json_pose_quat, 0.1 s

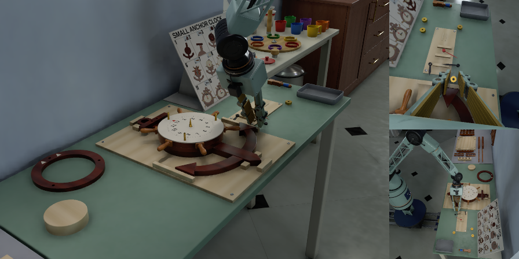R 783 -233 33, 0 -47 -88, -100 0 0, 27. Base. Camera 175 898 657, 53 -71 -46, -80 -60 -1
{"arm": {"position": [0.783, -0.233, 0.033], "rotation": [0.171, 0.684, -0.688, 0.171], "gripper": 0.027}, "base": [0.000, 0.000, 0.000]}

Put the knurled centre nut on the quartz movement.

{"arm": {"position": [0.783, -0.233, 0.024], "rotation": [0.169, 0.685, -0.688, 0.172]}}
